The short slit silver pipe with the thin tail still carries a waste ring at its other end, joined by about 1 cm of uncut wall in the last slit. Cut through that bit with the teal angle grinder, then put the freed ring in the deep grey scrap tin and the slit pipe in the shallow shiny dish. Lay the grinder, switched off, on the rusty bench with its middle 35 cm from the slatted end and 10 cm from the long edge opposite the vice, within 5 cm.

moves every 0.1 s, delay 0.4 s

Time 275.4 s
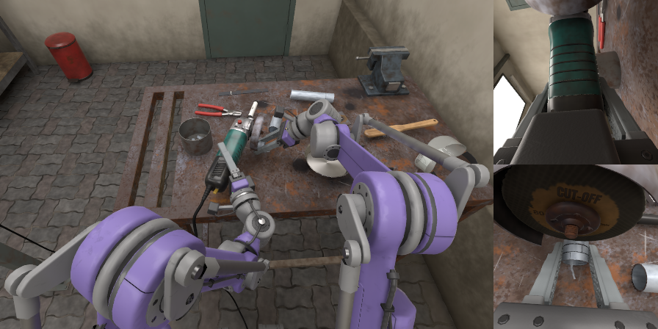C553 R507663391432571518528502596035e545572288 L481642368458498591495600500060e474566270

L500501500
L499502499
L499502499
L500502499
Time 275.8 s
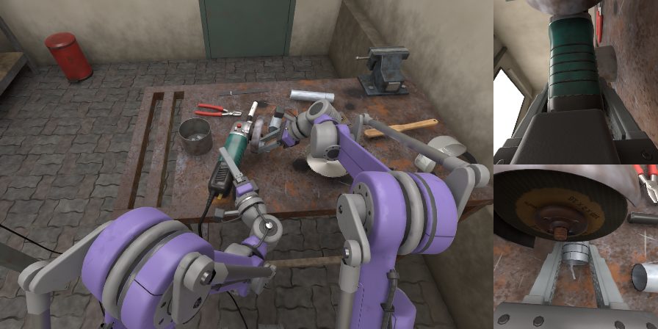C553 R507663391432571518528502596035e545572289 L481642365454498589495600500060e476567270

L500501498
R500506501 L500500498
L500500499
R500506501 L500500499
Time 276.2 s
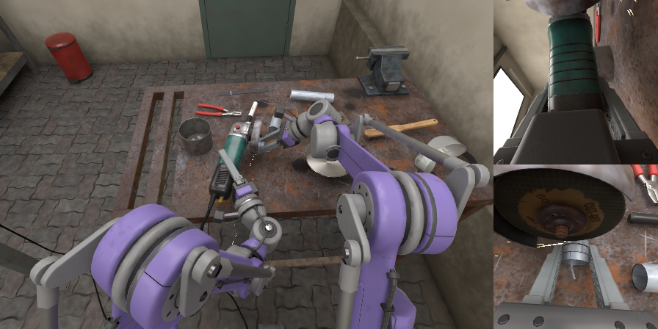C553 R507663391432571518528502596035e545572289 L481644365454497589495600501059e477568272

L500500498
hold
L501499499
hold
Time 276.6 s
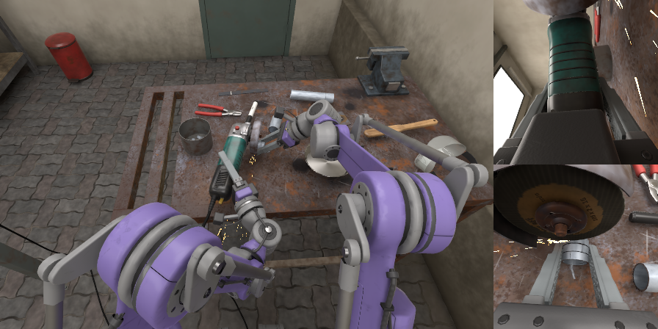C553 R507663391432572517527502596035e545572289 L481645364454497589496600502060e478569273

L500499500
hold
hold
R500504502
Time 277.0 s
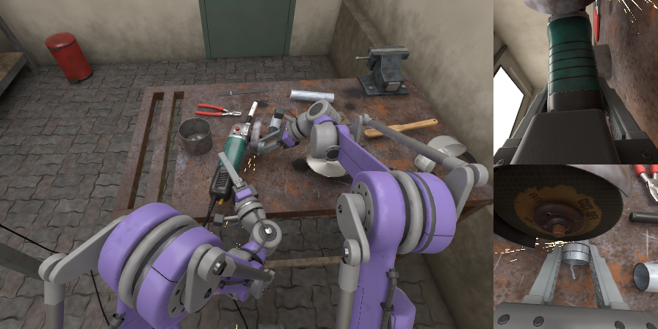C553 R507664391432572517527502596036e545573289 L481645363454497589496600502060e478569273

L500497500
L500490500
L499486500
L497490500499501501500
